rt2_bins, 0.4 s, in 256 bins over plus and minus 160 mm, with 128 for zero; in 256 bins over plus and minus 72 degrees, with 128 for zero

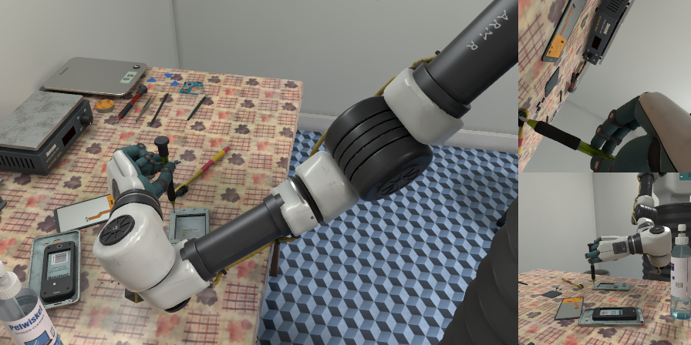R 308 -574 119, -87 -45 -20, 46 -89 2, 4, tips 15 37 124, 24 56 125, 6 57 125, -10 37 58, -21 40 53. Camera 508 -36 577, -45 -62 -65, -82 58 1

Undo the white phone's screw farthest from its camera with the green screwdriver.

0 125 129 128 128 128 175 255 128 128 128 128 128 128 128 128 128 128 128 128 128 128 128
